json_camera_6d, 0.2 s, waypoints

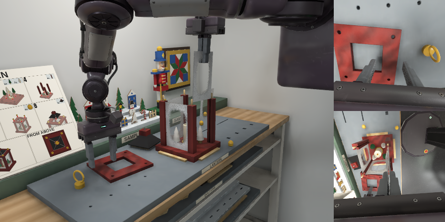R 113 -159 845, -2 98 20, 76 14 -63, 2. L -185 141 797, 3 97 26, -76 19 -62, 58. Base. Camera 391, -3 -97 -26
{"right": {"position": [0.113, -0.159, 0.845], "rotation": [0.648, -0.140, 0.749, 0.761, 0.143, -0.632], "gripper": 0.002}, "left": {"position": [-0.185, 0.141, 0.797], "rotation": [0.650, 0.176, -0.739, -0.759, 0.187, -0.623], "gripper": 0.058}, "base": [0.000, 0.000, 0.000]}

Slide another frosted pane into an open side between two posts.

{"right": {"position": [0.113, -0.157, 0.847], "rotation": [0.648, -0.140, 0.748, 0.761, 0.143, -0.633], "gripper": 0.000}, "left": {"position": [-0.185, 0.141, 0.796], "rotation": [0.650, 0.176, -0.739, -0.759, 0.186, -0.624], "gripper": 0.058}, "base": [0.000, 0.000, 0.000]}
